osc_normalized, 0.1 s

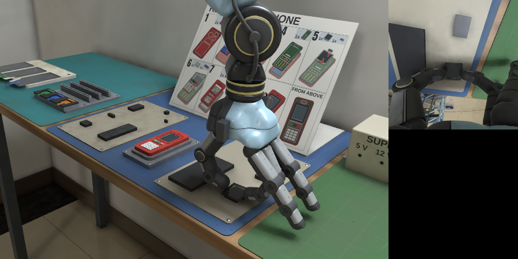R 566 -407 14, -1 0 -100, -23 -97 0, 30, tips 0 -28 158, 30 124 157, 0 26 160, -30 125 157. Camera -11 -569 398, 84 36 -41, 40 -92 3

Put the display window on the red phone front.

[0.000, 0.000, 0.000, 0.000, 0.000, 0.000, 0.62, 0.000, -0.026, 0.000, 0.000, 0.000, 0.000, 0.000, 0.019, 0.000, 0.000, 0.000, 0.000]
